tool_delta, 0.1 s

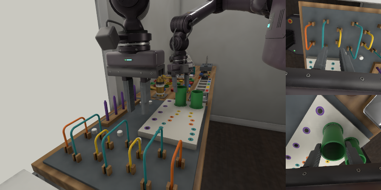R 171 215 670, 5 99 -12, 95 0 32, 51. L -18 134 301, 0 100 0, -90 0 44, 26. Base. Camera 327, -2 33 94, 100 5 0

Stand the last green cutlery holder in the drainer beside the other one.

R501500509500500500497 L500500500 B500500500
